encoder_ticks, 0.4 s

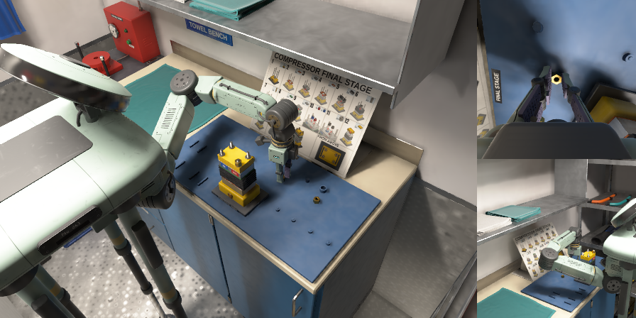R joints -34 106 76 119 -111 -94 -14, 575 -193 35, 0 0 -100, -96 -28 0, 18. Torso joints 617. Base. Camera -50 -705 912, 47 54 -70, 69 -72 -9
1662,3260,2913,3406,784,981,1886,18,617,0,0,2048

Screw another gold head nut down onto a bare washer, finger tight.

1655,3282,2874,3389,746,955,1859,9,617,0,0,2048
